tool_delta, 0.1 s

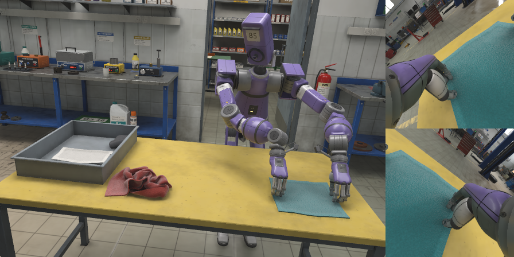R 388 634 1077, 0 100 -1, -11 -1 -99, 30, tips 15 24 124, 21 69 125, 4 70 125, -13 70 121. L 608 636 1055, -1 100 -2, 10 2 99, 30, tips 15 -24 124, 21 -70 125, 4 -69 125, -12 -69 122. Base. Camera 1453, 2 33 94, 100 -5 0

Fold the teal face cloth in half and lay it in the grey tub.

R500500504500500500501t500500500i500501500m500501501r500500500 L500500504500500500499t500500500i500500500m500499500 B500500500
